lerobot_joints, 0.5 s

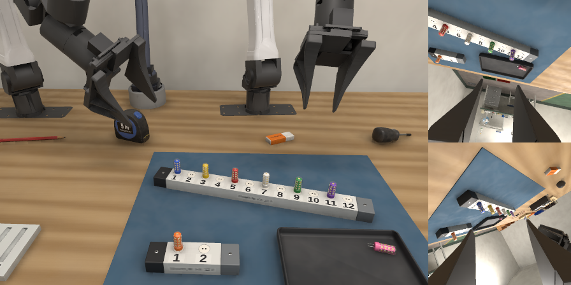R joints 46 1 120 9 70 8, 305 44 914, 26 76 -60, -79 52 32, 70. L joints -18 -16 118 42 71 -18, 364 353 947, 62 -14 -77, 13 99 -7, 44. Camera 848 171 1154, -87 1 -50, 2 100 0
{"right_j1.pos": 45.7, "right_j2.pos": 1.1, "right_j3.pos": 119.8, "right_j4.pos": 8.6, "right_j5.pos": 69.7, "right_j6.pos": 7.8, "right_grip.pos": 93, "left_j1.pos": -17.5, "left_j2.pos": -15.8, "left_j3.pos": 118.0, "left_j4.pos": 42.2, "left_j5.pos": 71.4, "left_j6.pos": -17.9, "left_grip.pos": 59}

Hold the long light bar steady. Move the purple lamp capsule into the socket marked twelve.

{"right_j1.pos": 48.3, "right_j2.pos": 31.4, "right_j3.pos": 80.2, "right_j4.pos": 28.0, "right_j5.pos": 73.8, "right_j6.pos": -10.7, "right_grip.pos": 94, "left_j1.pos": -9.8, "left_j2.pos": 12.6, "left_j3.pos": 95.9, "left_j4.pos": 49.9, "left_j5.pos": 81.7, "left_j6.pos": -23.1, "left_grip.pos": 59}
